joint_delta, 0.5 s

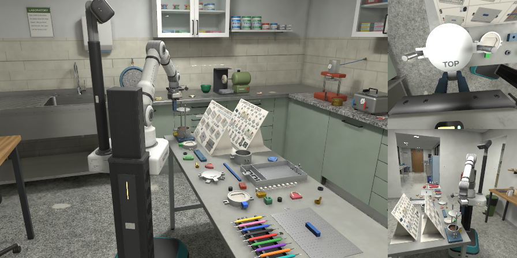R joints 7 33 94 0 52 60, 624 -71 222, 0 0 -100, -92 -39 0, 22. Torso joints 558. Base. Camera -1371 -449 713, 95 11 -30, 12 -99 0

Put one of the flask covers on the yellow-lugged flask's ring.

R499558523497417502479 B500500500
